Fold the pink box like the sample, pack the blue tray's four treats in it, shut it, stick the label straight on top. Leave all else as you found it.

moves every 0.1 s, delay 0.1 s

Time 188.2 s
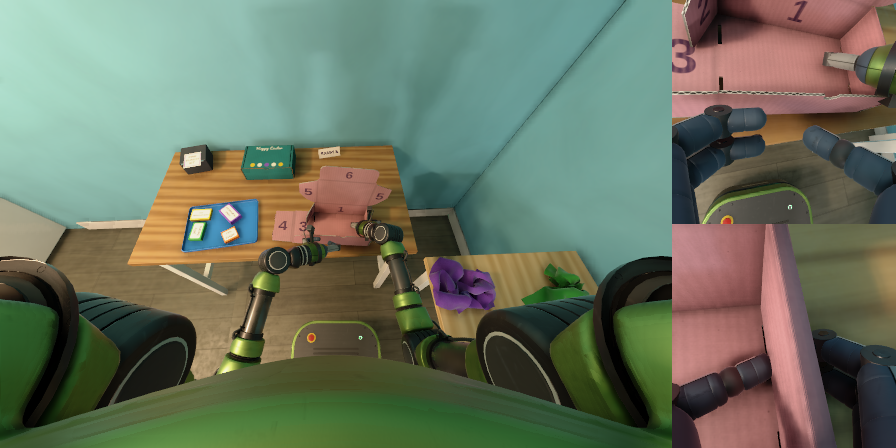C561 R534710370516578560599488490002t500485623i512505630m488504628e554655250 L490684336528573562596479481026t500522630i512479631m488479631e438651221 E500561

R501508499484500500500
R501507499483499500500
R501507499483499501500
R501507499487498503500m500488493
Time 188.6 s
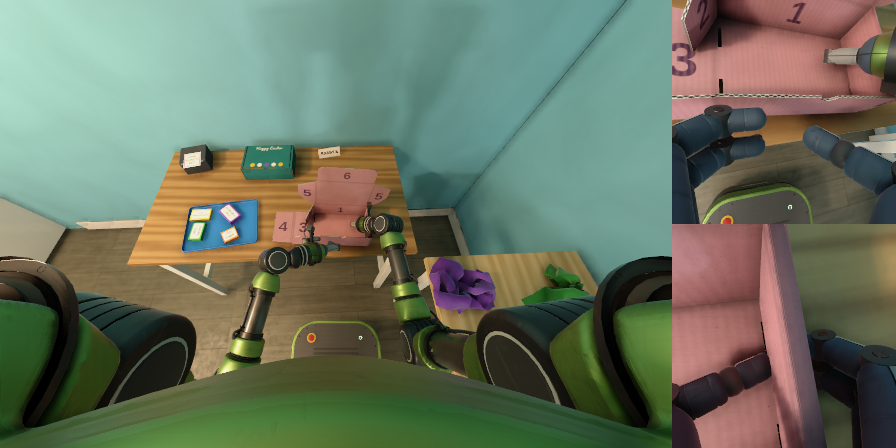C561 R534710369516587546599486492002t500485624i512504630m488504630e554655257 L490684335528573562596479481026t500522630i512479631m488479631e438651221 E500561

R502507499492498504500
R502506499496498504500
Rt500508497i500490495
hold
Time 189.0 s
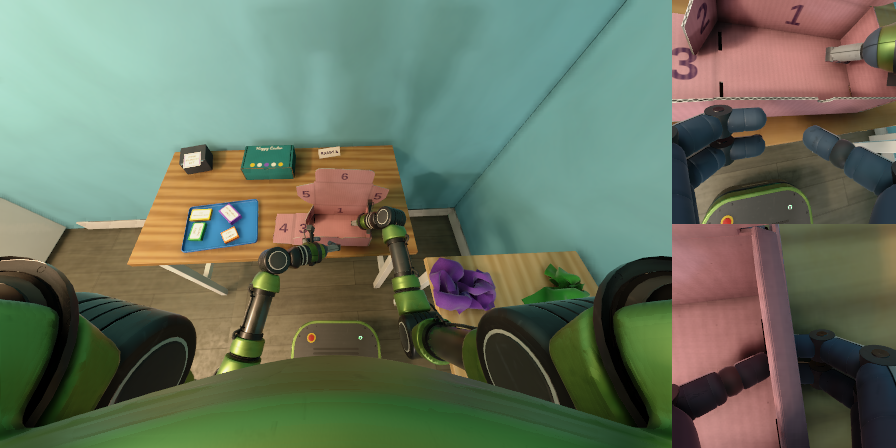C561 R534710369512590541599490494002t500484624i512504629m488503630e554654259 L490684335528573562596479481026t500522630i512479631m488479631e438651220 E500561

hold
hold
L499491503497499501500i500499500m500499500
L498483508494498503500t500502500i500498500m500498500
L495485516489497505500
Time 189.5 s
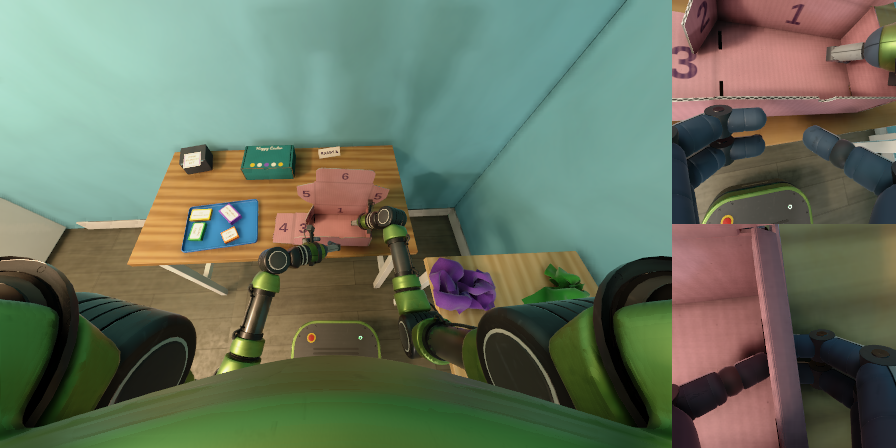C561 R534710369511591541599490494002t500484624i512504629m488503630e554654259 L490683336528574561596479482026t500522630i512479631m488479631e439652222 E500561

L493493524485495507500t500503500i500497500m500497500
L491501529481493508500
L490505531479492509500t500503500i500496500m500496500
L489506531478492510500
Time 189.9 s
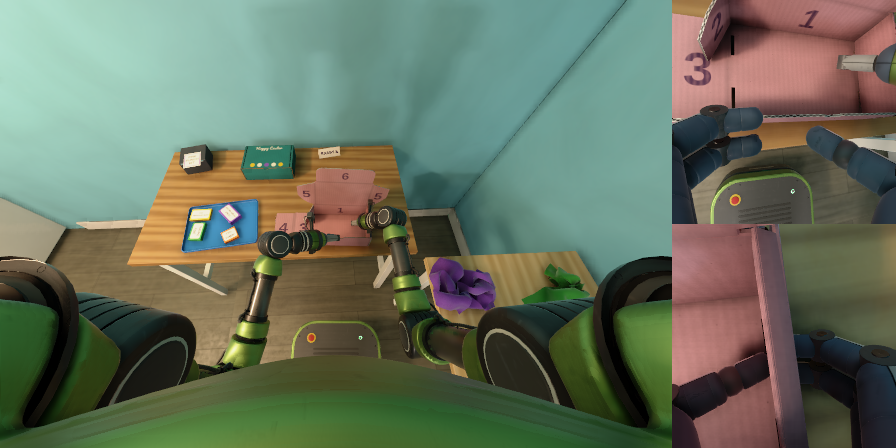C561 R534710369511591541599490494002t500484624i512504629m488503630e554654259 L487681343519585549598484490032t500525630i512476631m488476631e442655237 E500561

L489506531478492510500t500503500i500497500m500497500
L489506532479492510500i500498500
Rt500509496i500491496m500488492 L489506532480493510500t500502500i500498500m500498500
L487506532486497509500
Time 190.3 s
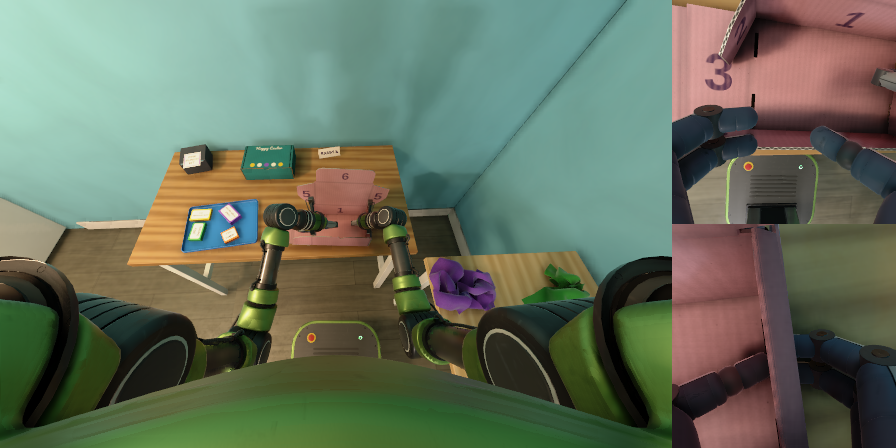C561 R534710368511591541599490495002t500484624i512504629m488503630e554654259 L483683352506596529600493501038t500528630i512473631m488473631e446655257 E500561

L485506531494502507500i500500499m500500499
L485505525505507503500i500501500
L486504518513510500500t500499500
L488503511518512498500t500497499i500502500m500502500
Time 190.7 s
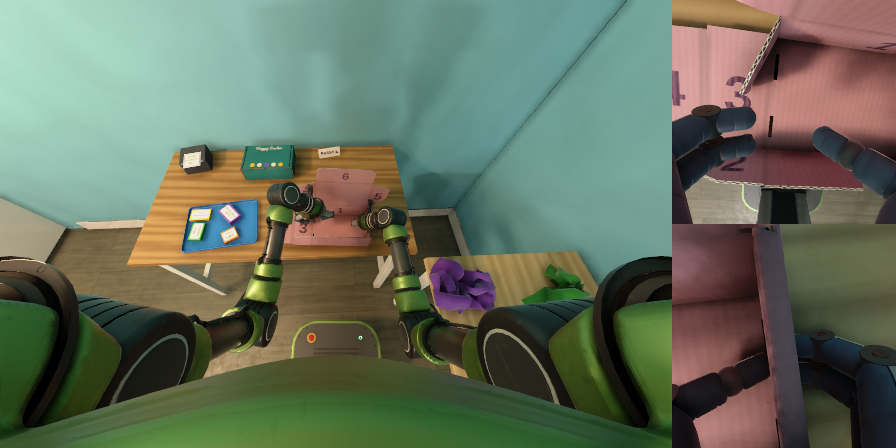C561 R534710368511591541599490495002t500484624i512504629m488503630e554654258 L479685361500597523600500499039t500529630i512473630m488473630e447653266 E500561

L490502508520513497500t500499499i500500501m500500501
L490502507520513497500t500497499i500502500m500502500
L491502507520513496500t500500501i500501500m500500501
L490503507520513496500t500498499i500502499m500502499
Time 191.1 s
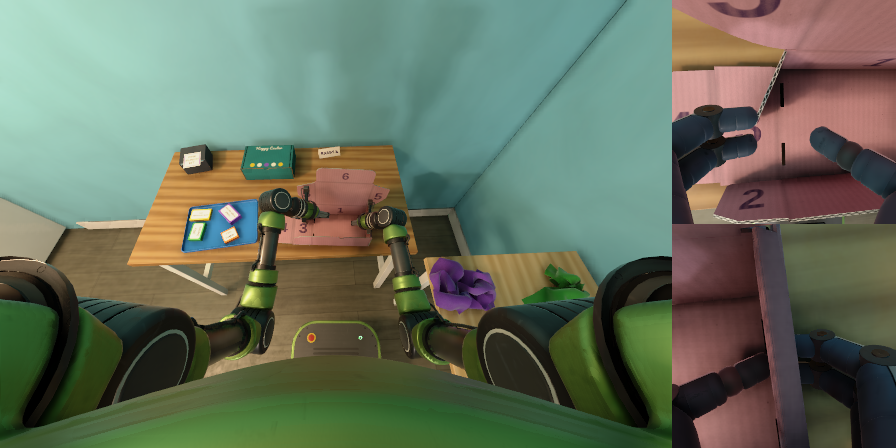C561 R534710368511591541599490495002t500484624i512504630m488503630e554654259 L475686365508590542599498485036t500527629i512474631m488474631e445654259 E500561

L491506507520513497500t500500501i500501500m500501500
L492515508516512498500t500498499i500502499m500502499
L494526508511510499500t500499500i500501500m500502500
Ri500492497m500488491 L497535508503506501500t500498500i500502500
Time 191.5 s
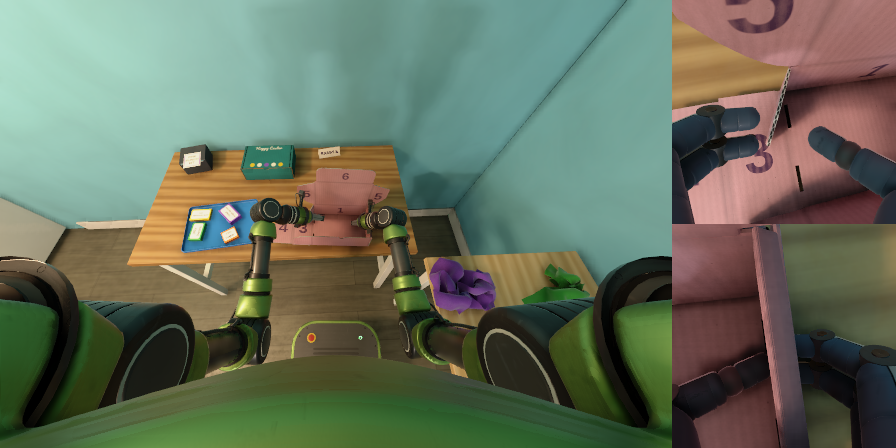C561 R534710368511591541599490495002t500484624i512504630m488503630e554654259 L473689368518580557596499471034t500526629i512475630m488475630e444655255 E500561

L500541507496502502500t500498500i500503500m500503500
L503538504492498503500i500501500m500501500
L504533501491495503500t500495498i500504499m500504499
L504525500493494502500t500498500i500501500m500501500
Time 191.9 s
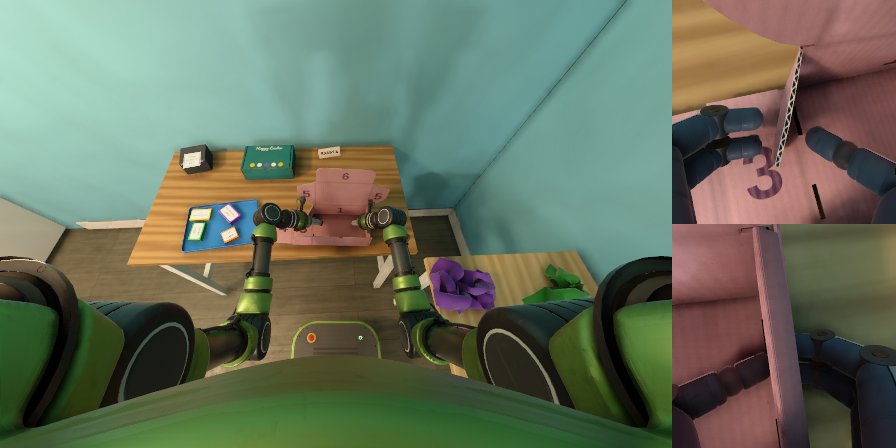C561 R534710368511591541599490495002t500484624i512504630m488503630e554654259 L473701370518582554595500469029t500524629i512477630m488477630e445654259 E500561

L503519499494494502500t500498499i500502499m500502499
L503515499495495501500t500499502i500502501m500502501
L502512499496496501500t500497501i500504501m500504501
L502509499t500497501i500504501m500504501
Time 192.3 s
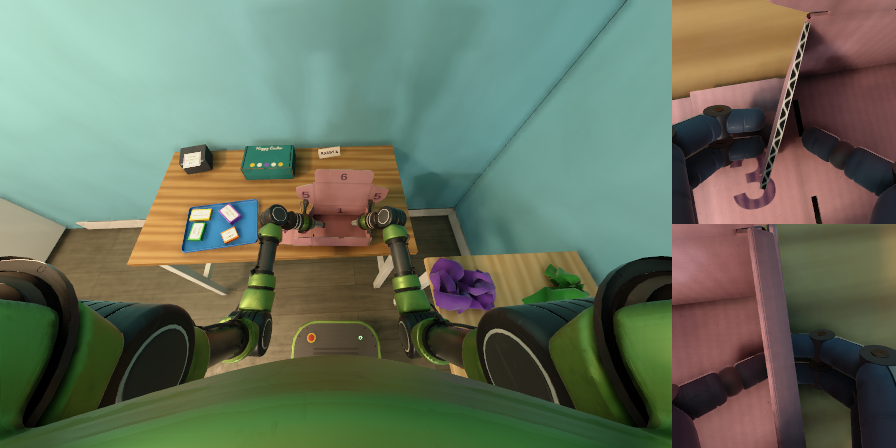C561 R534710368512591541599490495002t500484624i512504630m488504630e554654259 L473707369513586550597500475024t500521629i512480630m488480630e445654260 E500561

Lt500499500i500501500m500501500
L501502499t500495498i500504499m500504499
Lt500493497i500505498m500505498
Lt500491495i500507497m500507497
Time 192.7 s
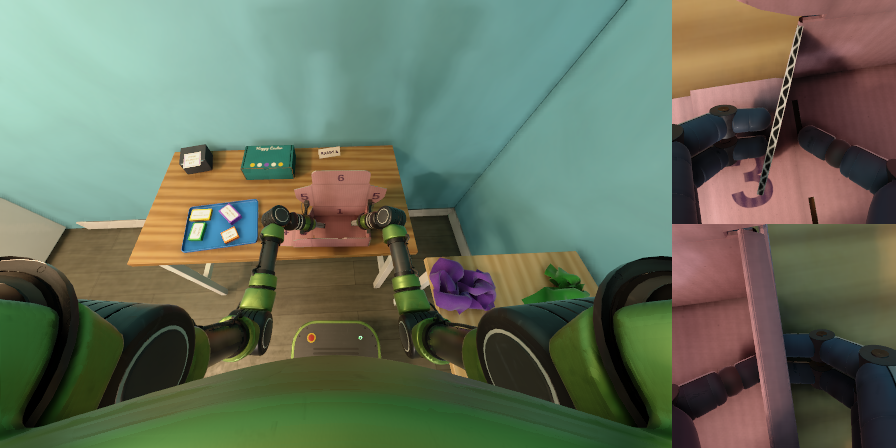C561 R534710368512591541599489494003t500484624i512504630m488504630e554654259 L474709369512587549597500476017t500517628i512483630m488483630e445654261 E500561

Lt500492496i500507497m500507497
Lt500494497i500506498m500506498
Lt500496499m500505499
Lt500496500i500504500m500504500
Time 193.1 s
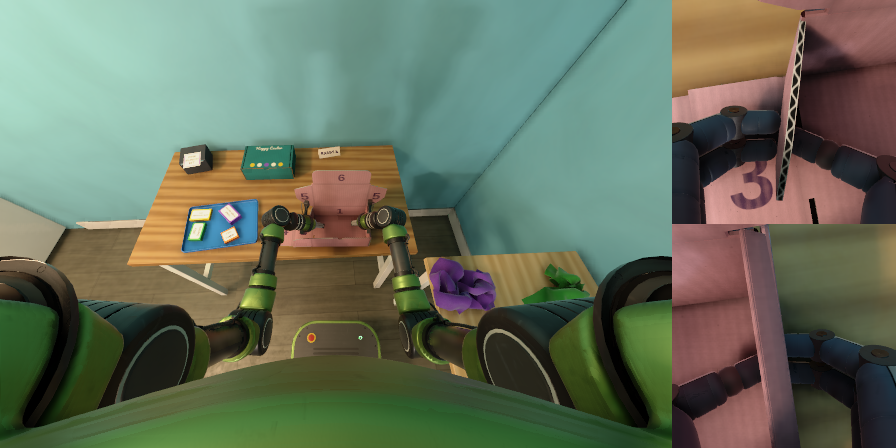C561 R534710368512591540599490495003t500484624i512504630m488504630e554654259 L474709369512587549597500476001t500508624i512490628m488490627e445654260 E500561

Lt500498501i500503500
L501502500t500497500m500503500
L501505500t500498500m500503500
L501508500i500503499
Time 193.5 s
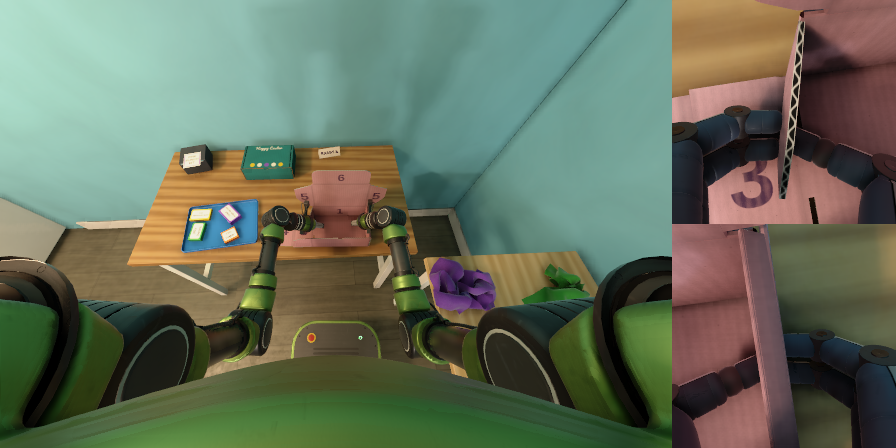C561 R534710368512591540599489495003t500484624i512504630m488504630e554654259 L474709369512586549597500476000t500507626i512491629m488491628e445654261 E500561

L500508500t500497499i500504499
Ri500493497m500487490 L501509500t500496498m500504499
L501508500499499500500t500495497i500505498
Lm500504500
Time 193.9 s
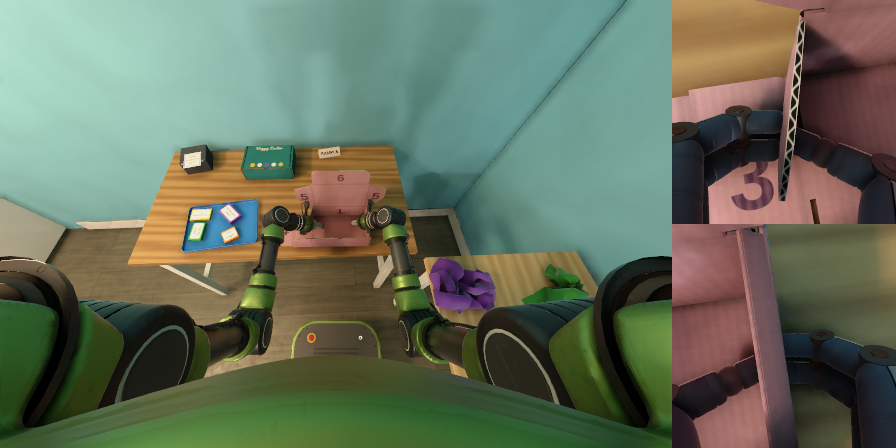C561 R534710369512591541599489495003t500484624i512504630m488504630e554654260 L473710370512586549597500477000t500507626i512492628m488491627e445654261 E500561

hold
Lm500504501
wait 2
R501507499500498503500
R501507499500497506500
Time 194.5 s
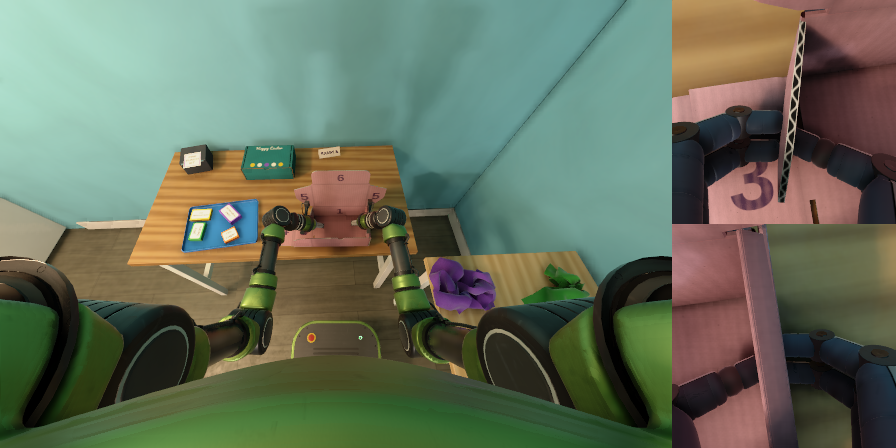C561 R534710369512591541599489495003t500484624i512504630m488504630e554654260 L473710370511587549597500477000t500507625i512492628m488491627e445654261 E500561

R502508499503498506500
R502509499505498504500
R502510499508499502500
R501511499509499501500t500509496i500489493m500488493
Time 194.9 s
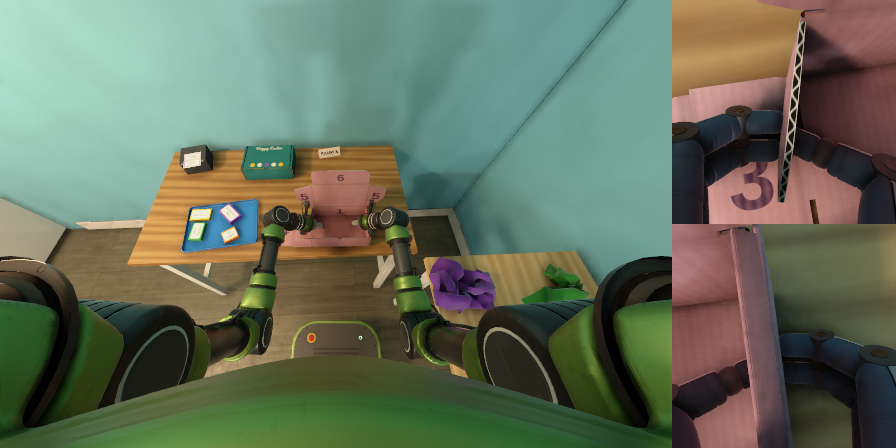C561 R534710369507590544600494496003t500484625i512504630m488504630e554654259 L473710370511587549597500477000t500507625i512492628m488491627e445654262 E500561

R501512499511499501500
R501513499512499501500
R501514500513500501500
R501515500514500500500
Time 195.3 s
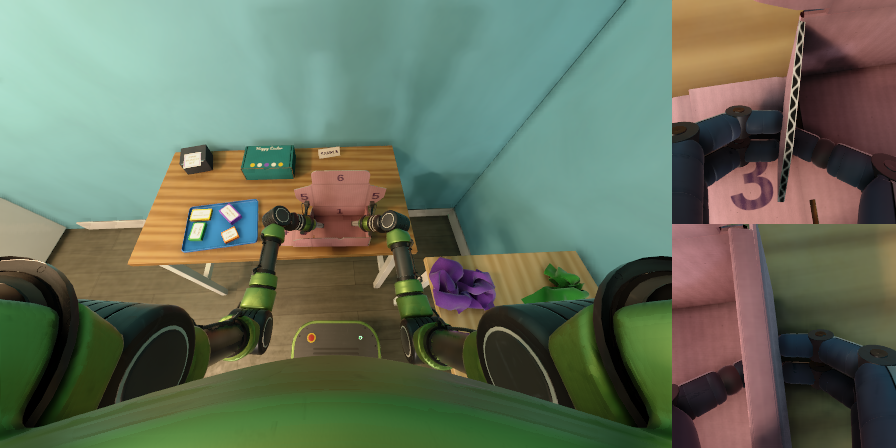C561 R534710370505587549600496496003t500483626i512503630m488503630e554655256 L473710370511587549597501477000t500507625i512492628m488491627e445654262 E500561

hold
hold
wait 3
R500516500513500498500t500508496i500493495m500492495
R500516500515501498500t500505498i500496497m500495497
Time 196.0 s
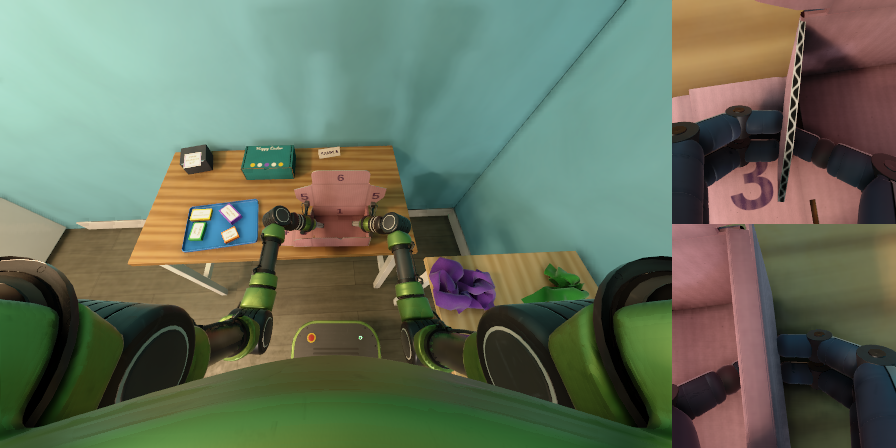C561 R534710370505586551600496496004t500482626i512502630m488503630e554655255 L474710370511586549597500477000t500507625i512492628m488491627e445654262 E500561

R500516500516501497500t500502499i500498499m500498499
R500517499516501497500t500500499i500501500m500501500
R499518498516501498500t500499499i500503500m500503500
Rt500498499i500504500m500504500
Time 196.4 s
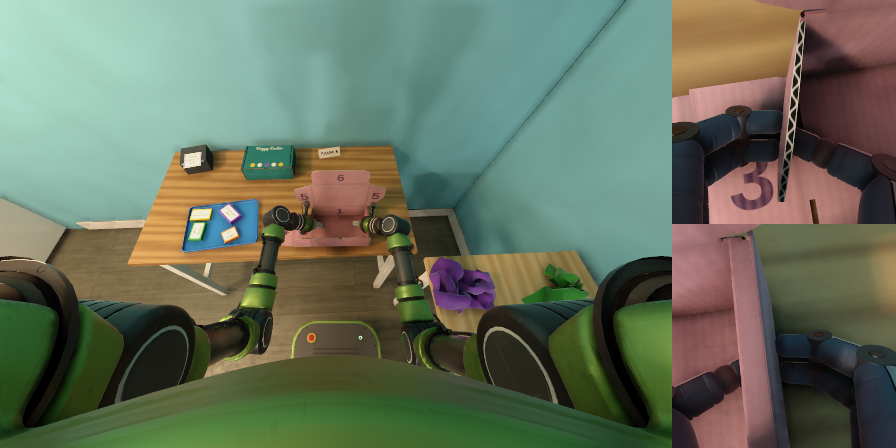C561 R535709371507583556600495495007t500479627i512503630m488503630e555655253 L473710370511586549597500477000t500507625i512492628m488491627e445654262 E500561

hold
hold
R498520496511499498500
Rt500501500
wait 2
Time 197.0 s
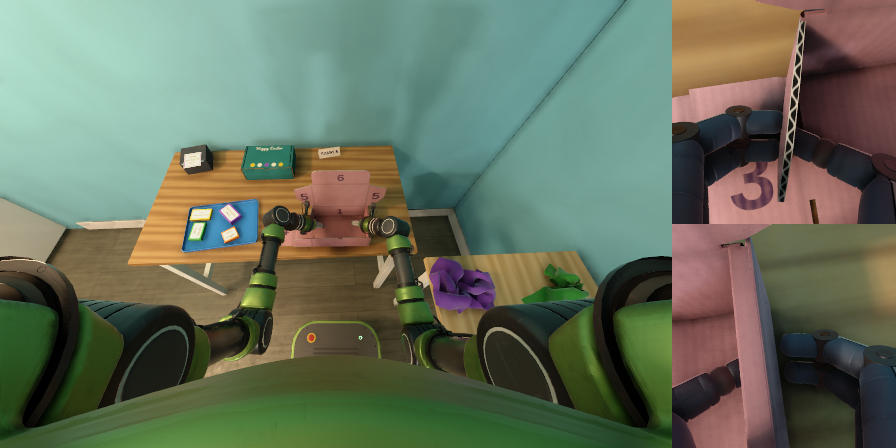C561 R535708371508582557600495494012t500477627i512506630m488507630e555655253 L473710370511587549597500477000t500507625i512492628m488491627e445654262 E500561

R498515497508499499500i500501500
R498510497506499499500t500499500i500502500m500502500
R498504499504499499500
R498498500503499499500t500496500i500506500m500506500
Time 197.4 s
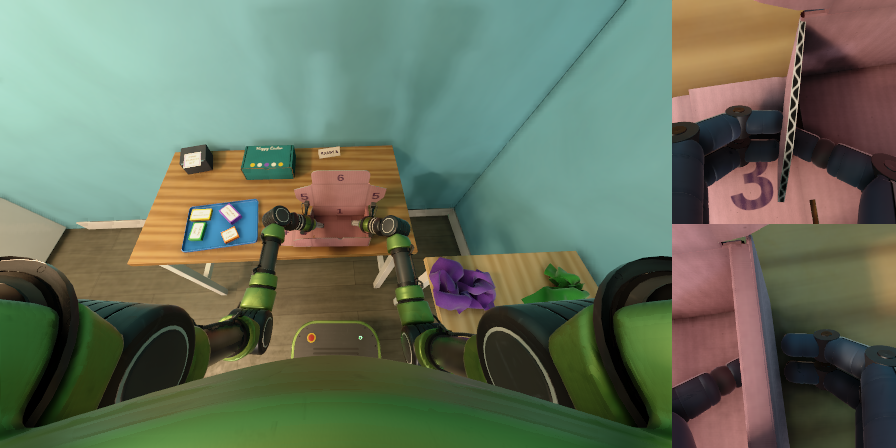C561 R534708370507583555600495495013t500477627i512507630m488508630e554655253 L473710370511587549597500477000t500507625i512492628m488491627e445654262 E500561

R498490500502498500500t500496501i500512500m500512500
R498483500501497502500t500495502i500513500m500512500
R498477500499496503500t500497502i500511500m500511500
R499476500497495504500t500500502m500506501
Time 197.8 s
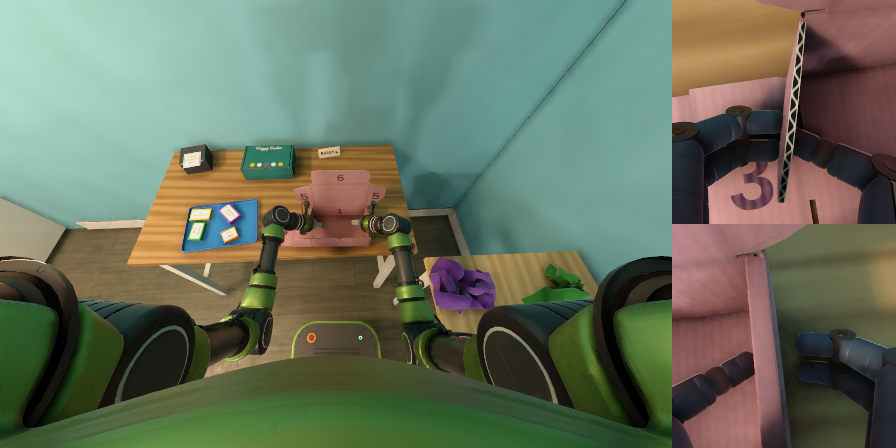C561 R534704370504583555600497498030t500472628i512520630m488519630e554655253 L473710370511587549597500477000t500507625i512492628m488491627e445654261 E500561

R499482500t500503501
R500490500498498502500t500505501
hold
Rt500502500
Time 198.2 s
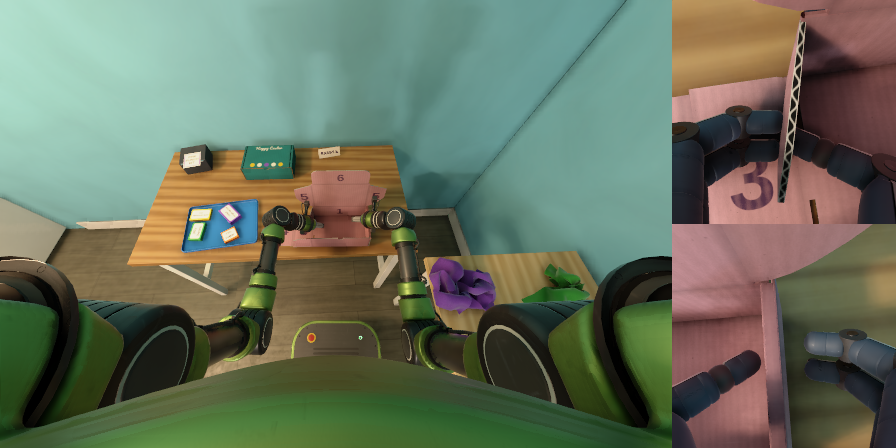C561 R533700370500585553600499501029t500476630i512523630m488522631e554655254 L473710370511587549597500477000t500507625i512492628m488491627e445654261 E500561

R500500500
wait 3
R500501500
R500502501
hold
hold
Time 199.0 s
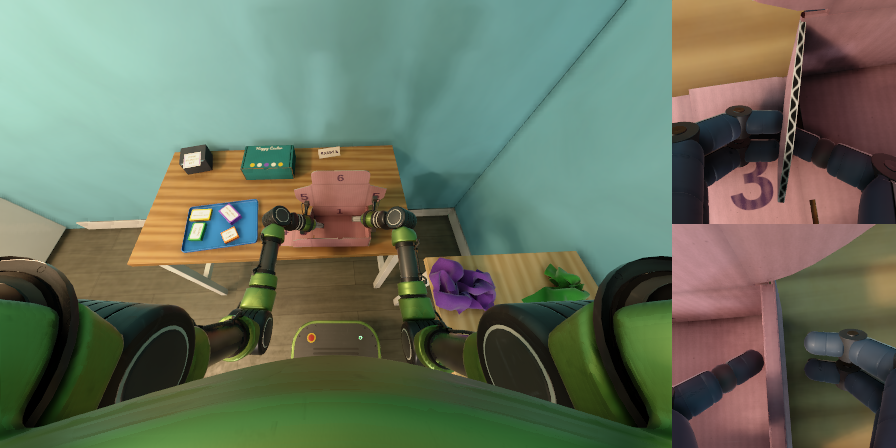C561 R533700370500585553600500501029t500477629i512523630m488522631e554655254 L473710370511587549597500477000t500507625i512492628m488491627e445654261 E500561

hold
R499484491500497505500t500499500i500501501m500501500
R498469483500494509500m500502500
R502460478502489512500i500501500
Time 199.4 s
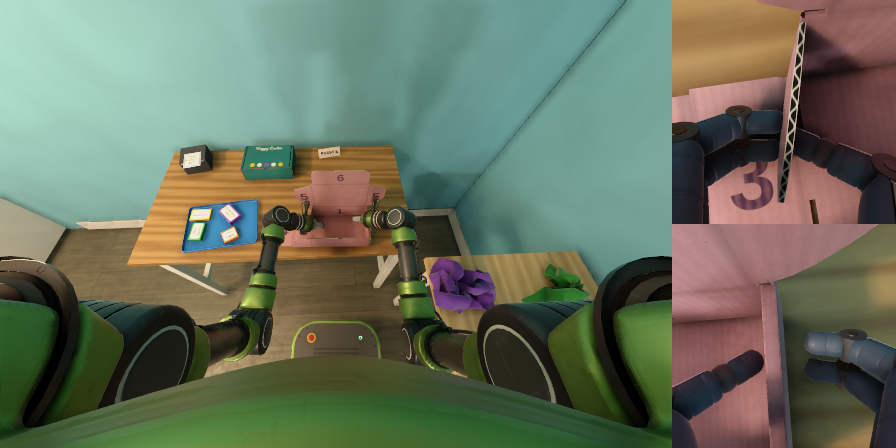C561 R533698369497585553600502502029t500476630i512523631m488522631e555655253 L473710370511587549597500477000t500507625i512492628m488491627e445654261 E500561

R507461478503485512500t500499500
R514468482505482510500
R519474486507480509500
R522479489508479508500
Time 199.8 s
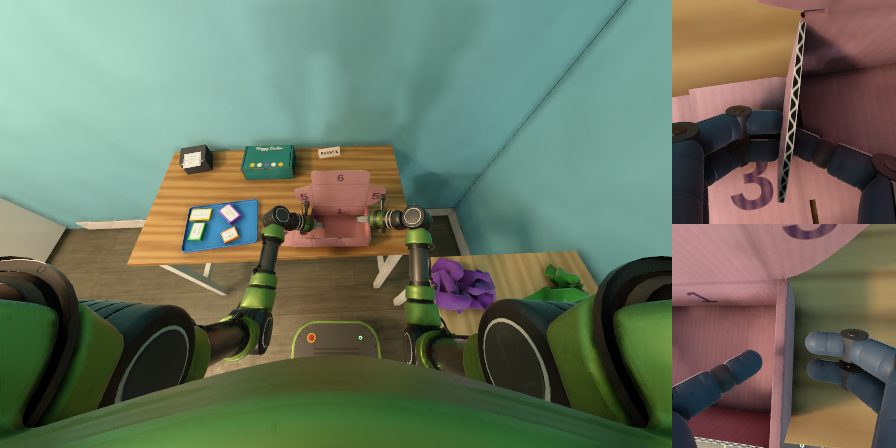C561 R535686362478581554597514518031t500475630i512524630m488524631e555655251 L473710370511587549597500477000t500507625i512492628m488491627e445654261 E500561

R523480491509479508500
R524482494510479507500
R524483497512480505500
R522487506515482502500
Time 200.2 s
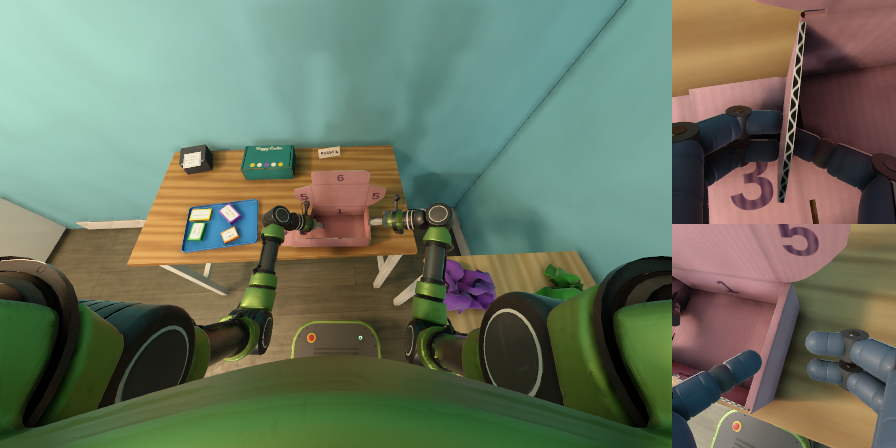C561 R541680360462574555590518539032t500475630i512524630m488524631e556655254 L473710370511587549597500477000t500507625i512492628m488491627e445654261 E500561

R520490515518486500500
R518494522520488498500
R516495527521490497500
R509497536519489495500
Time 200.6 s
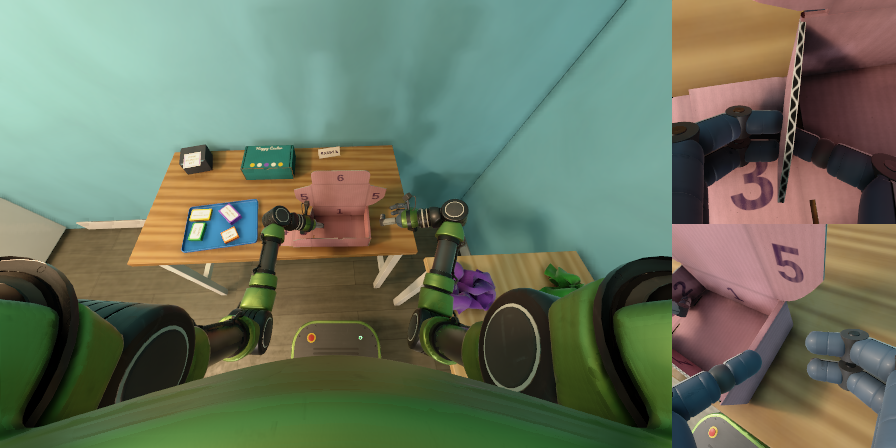C561 R548676364450562561581509558032t500475630i512524630m488524631e560654262 L473710370511587549597501477000t500507625i512492628m488491627e445654261 E500561

R501498544515489493500
R487499546509488492500
R474500541503488492500
R467500525497492493500
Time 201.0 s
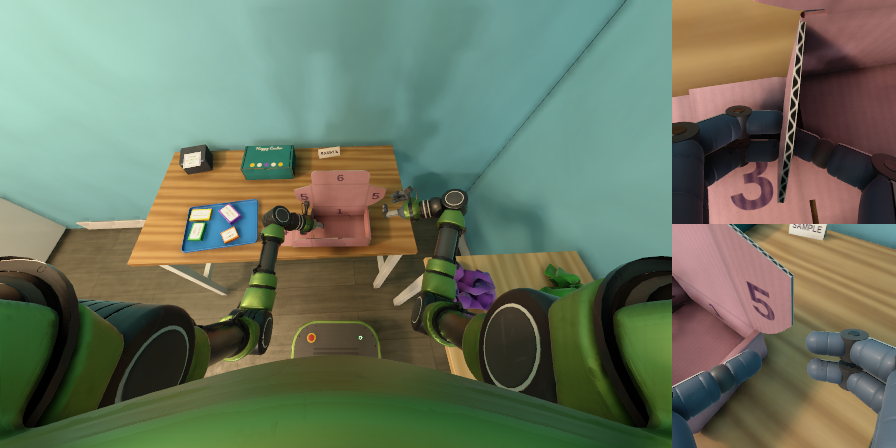C561 R547676377446556563573494568032t500475630i512524630m488524631e563650274 L473710370511587549597501477000t500507625i512492628m488491627e445654261 E500561

R467500507493497494500
R476499489489504497500
R486499478487510501500
R492499475485514504500
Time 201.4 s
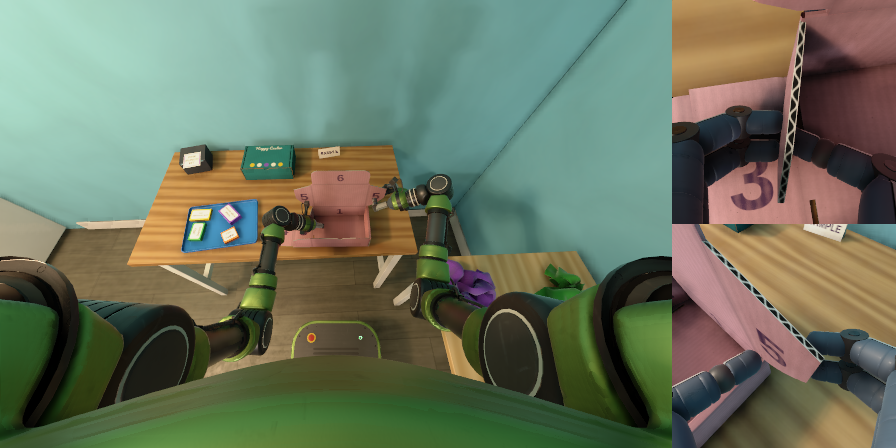C561 R538676379448563557571495571032t500475630i512524630m488524631e561650275 L473710369511587549597501477000t500507625i512492628m488491627e445654261 E500561

R492499476484516506500
R490499479485516509500m500498499
R486498481486516512500
R483497482490514516500m500496499
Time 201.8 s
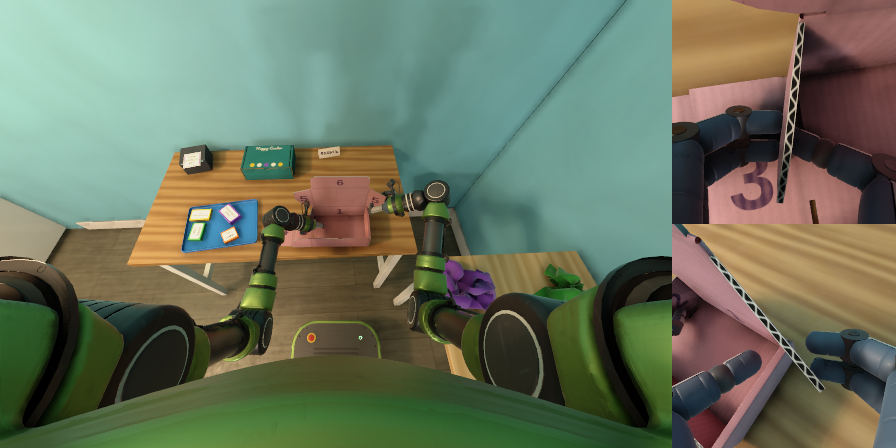C561 R536676372453569554581511557033t500475630i512524630m488527631e559653268 L473710370511587549597501477000t500507625i512492628m488491627e445654261 E500561

R479497484493512519500m500496499
R474497486498511521500m500496499
R470498489501511521500t500501500m500498499
R466499496505510520500m500497499
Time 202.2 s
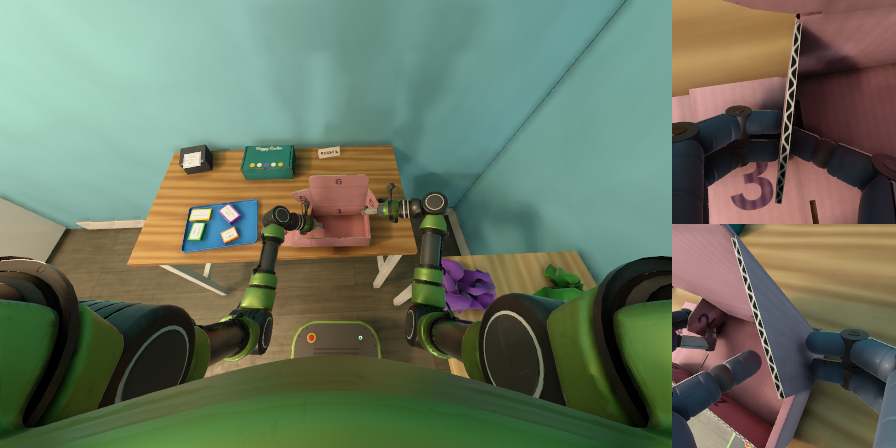C561 R529674368447563557584531544032t500475630i512524630m488525631e557654258 L473710370511587549597501477000t500507625i512492628m488492627e445654261 E500561

R463501503508509518500m500499500
R466502512510506519500t500503499i500498500m500498500
R471502518510503519500t500503498i500496499
R481501516507501515500t500504498i500495499m500498499
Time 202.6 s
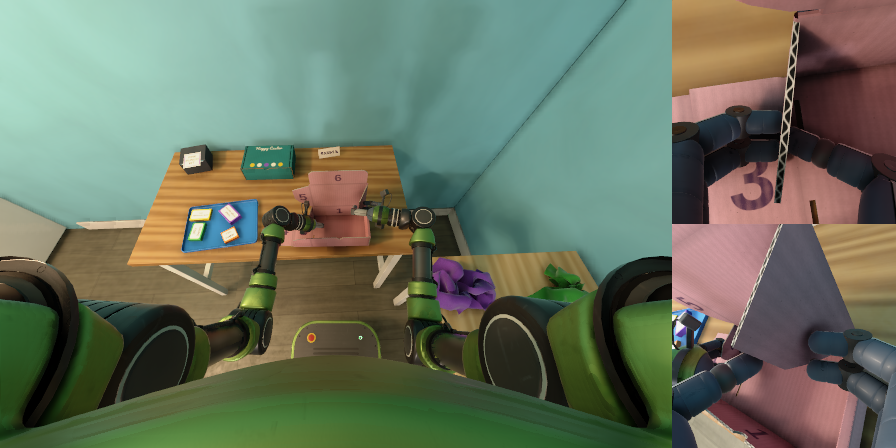C561 R518674369441546566580545540030t500477629i512525630m488523630e555655254 L473710370511587549597501477000t500507625i512492628m488492627e445654261 E500561

Ri500495499m500497499
Rt500503499
Rt500503499i500497500m500497499
Rt500497502i500501502m500500501
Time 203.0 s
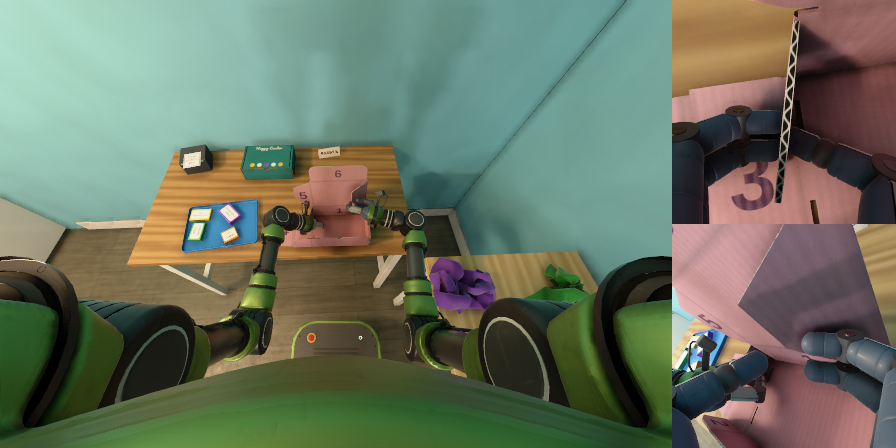C561 R514674372437537568575551542023t500481627i512520629m488521629e555655256 L473710370511587549597500477000t500507625i512492628m488492627e445654261 E500561

Ri500502502m500501501
R499501502501500501500i500503502
R496501510506501505500i500503503
R494501515510501508500i500503502
